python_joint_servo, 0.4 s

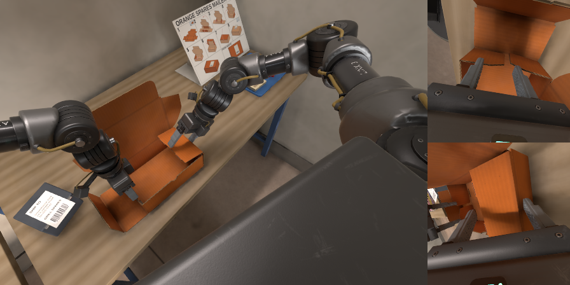R joints 78 45 -104 103 -36 2 -46, 517 -166 105, 13 59 -80, 18 -80 -57, 87. L joints 90 5 -116 95 -64 2 100, 457 52 84, -8 -1 -100, 98 19 -8, 55. Torso joints 801. Base. Camera 107 -39 686, 49 -30 -82, -53 -85 0
right.servo_j([1.353, 0.788, -1.807, 1.791, -0.622, 0.034, -0.795])
right.gripper.move(0.087)
left.servo_j([1.562, 0.088, -2.017, 1.653, -1.113, 0.035, 1.745])
left.gripper.move(0.055)
torso.move(0.801)
base.move(0.000, 0.000, 0.000)

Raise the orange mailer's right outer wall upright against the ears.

right.servo_j([1.271, 0.843, -1.761, 1.709, -0.504, 0.238, -0.855])
left.servo_j([1.539, 0.085, -2.032, 1.627, -1.097, 0.023, 1.723])
left.gripper.move(0.057)
torso.move(0.800)
